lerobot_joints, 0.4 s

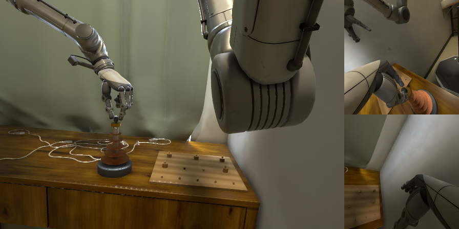R joints 34 -9 -32 113 -15 -115 35, 562 13 370, 0 0 -100, 100 0 0, 104, tips 9 -10 133, 25 112 135, 7 113 135, -11 113 131. L joints 18 86 -56 130 85 -28 -38, 389 328 186, 1 -3 -100, -28 96 -3, 9, tips 15 -32 134, 16 -68 135, 7 -47 80, -11 -44 71. Torso joints 888. Camera 26 -244 323, 72 67 -18, 68 -73 7
{"right_j1.pos": 33.7, "right_j2.pos": -9.3, "right_j3.pos": -32.4, "right_j4.pos": 113.1, "right_j5.pos": -14.6, "right_j6.pos": -115.4, "right_j7.pos": 35.4, "right_grip.pos": 100, "right_thumb_x.pos": 8.8, "right_thumb_y.pos": -9.9, "right_thumb_z.pos": 133.1, "right_index_x.pos": 24.9, "right_index_y.pos": 112.2, "right_index_z.pos": 134.9, "right_middle_x.pos": 6.5, "right_middle_y.pos": 112.7, "right_middle_z.pos": 135.3, "right_ring_x.pos": -11.4, "right_ring_y.pos": 113.1, "right_ring_z.pos": 131.4, "left_j1.pos": 17.6, "left_j2.pos": 86.2, "left_j3.pos": -56.3, "left_j4.pos": 130.3, "left_j5.pos": 85.3, "left_j6.pos": -28.4, "left_j7.pos": -38.0, "left_grip.pos": 9, "left_thumb_x.pos": 15.5, "left_thumb_y.pos": -32.1, "left_thumb_z.pos": 134.4, "left_index_x.pos": 16.4, "left_index_y.pos": -68.5, "left_index_z.pos": 135.2, "left_middle_x.pos": 7.0, "left_middle_y.pos": -47.0, "left_middle_z.pos": 80.2, "left_ring_x.pos": -10.6, "left_ring_y.pos": -43.8, "left_ring_z.pos": 70.8, "t1.pos": 887.6}

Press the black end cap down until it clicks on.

{"right_j1.pos": 33.6, "right_j2.pos": -9.3, "right_j3.pos": -32.5, "right_j4.pos": 113.1, "right_j5.pos": -14.6, "right_j6.pos": -115.4, "right_j7.pos": 35.4, "right_grip.pos": 100, "right_thumb_x.pos": 8.8, "right_thumb_y.pos": -9.9, "right_thumb_z.pos": 133.1, "right_index_x.pos": 24.9, "right_index_y.pos": 112.2, "right_index_z.pos": 134.9, "right_middle_x.pos": 6.5, "right_middle_y.pos": 112.7, "right_middle_z.pos": 135.4, "right_ring_x.pos": -11.4, "right_ring_y.pos": 113.0, "right_ring_z.pos": 131.4, "left_j1.pos": 17.4, "left_j2.pos": 85.6, "left_j3.pos": -56.5, "left_j4.pos": 129.9, "left_j5.pos": 84.6, "left_j6.pos": -28.3, "left_j7.pos": -37.8, "left_grip.pos": 8, "left_thumb_x.pos": 15.4, "left_thumb_y.pos": -33.7, "left_thumb_z.pos": 134.4, "left_index_x.pos": 16.9, "left_index_y.pos": -68.8, "left_index_z.pos": 135.9, "left_middle_x.pos": 7.0, "left_middle_y.pos": -46.9, "left_middle_z.pos": 80.1, "left_ring_x.pos": -10.6, "left_ring_y.pos": -43.9, "left_ring_z.pos": 70.2, "t1.pos": 887.6}
